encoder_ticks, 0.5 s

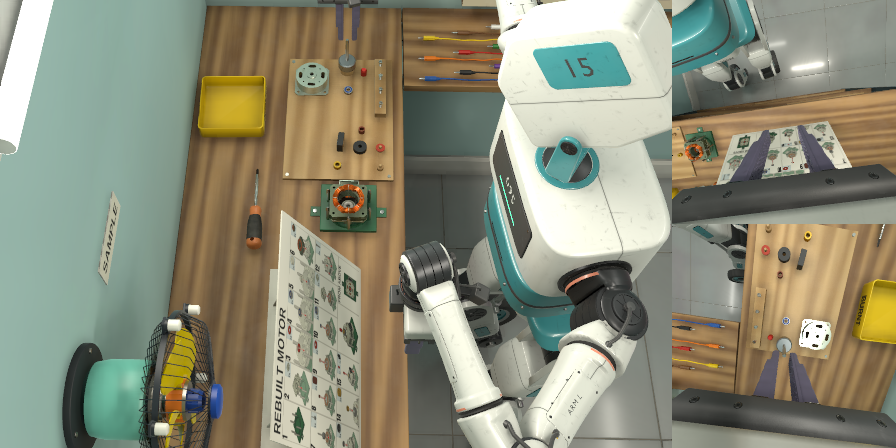R joints 64 98 -66 92 -87 88 -86, 330 -598 137, 0 0 -100, 99 -16 0, 19. L joints 109 48 -79 121 -66 104 -111, 339 177 283, 0 0 -100, 16 99 0, 51. Torso joints 371. Base. Camera 526 628 1578, -6 -46 -89, -99 14 -1
2776,3159,1297,3092,1062,3050,1072,19,3283,2589,1149,3429,1299,3228,780,51,371,0,0,2048

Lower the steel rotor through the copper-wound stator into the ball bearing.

2757,3155,1275,3089,1062,3010,1071,19,3283,2588,1148,3429,1299,3228,780,51,371,0,0,2048
